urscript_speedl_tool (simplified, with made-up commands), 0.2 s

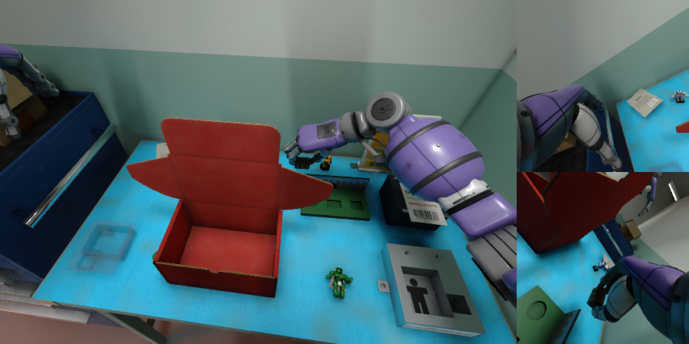R 109 437 452, -17 92 35, -99 -17 -3, 32, tips 15 22 124, 23 68 125, 6 68 125, -10 42 56. L -382 235 367, -1 100 5, 5 5 -100, 96, tips 15 12 123, 21 -106 124, 4 -106 125, -13 -107 122. Base. Head -8 47. Camera 557, 0 73 68, 100 0 0

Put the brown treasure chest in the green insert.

right: speedl(in_tool([0.000, 0.000, 0.000, 0.00, 0.00, 0.00]), a=5)
right: rq_move(211)
right: set_thumb([0.000, 0.000, 0.000])
right: set_index([0.000, 0.000, 0.000])
right: set_middle([0.000, 0.000, 0.000])
right: set_ring([0.000, 0.000, 0.000])
left: speedl(in_tool([0.000, 0.000, 0.000, 0.00, 0.00, 0.00]), a=5)
left: rq_move(0)
left: set_thumb([0.000, 0.000, 0.000])
left: set_index([0.000, 0.000, 0.000])
left: set_middle([0.000, 0.000, 0.000])
left: set_ring([0.000, 0.000, 0.000])
set_base([0.021, 0.124, -0.33])
set_head([0.00, 0.00])
